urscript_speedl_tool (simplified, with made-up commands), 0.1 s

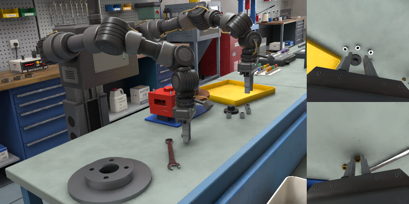R 88 440 1002, -1 100 0, -34 0 -94, 16. L 383 348 1260, 0 100 0, -53 0 -85, 34. Base. Camera 459, -2 29 96, 100 7 0

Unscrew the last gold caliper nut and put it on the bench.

right: speedl(in_tool([-0.004, -0.002, 0.017, 0.00, 0.00, 0.00]), a=5)
right: rq_move(234)
left: speedl(in_tool([0.000, 0.000, 0.000, 0.00, 0.00, 0.00]), a=5)
left: rq_move(176)
set_base([0.000, 0.000, 0.00])
